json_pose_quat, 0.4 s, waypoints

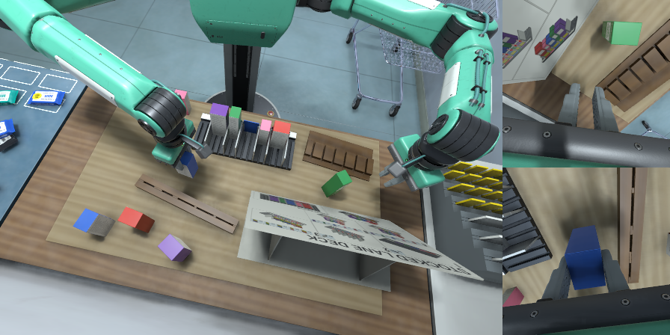R 610 -134 139, 0 0 -100, 94 -33 0, 38. L 655 395 196, 0 0 -100, -95 -30 0, 18. Base. Camera 876 19 728, -39 5 -92, -3 100 7
{"right": {"position": [0.610, -0.134, 0.139], "rotation": [0.001, -0.815, -0.579, 0.000], "gripper": 0.038}, "left": {"position": [0.655, 0.395, 0.196], "rotation": [0.001, -0.805, 0.593, 0.001], "gripper": 0.018}, "base": [0.000, 0.000, 0.000]}

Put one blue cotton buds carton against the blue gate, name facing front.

{"right": {"position": [0.543, -0.049, 0.237], "rotation": [0.001, -0.791, -0.612, 0.000], "gripper": 0.037}, "left": {"position": [0.655, 0.396, 0.196]}}
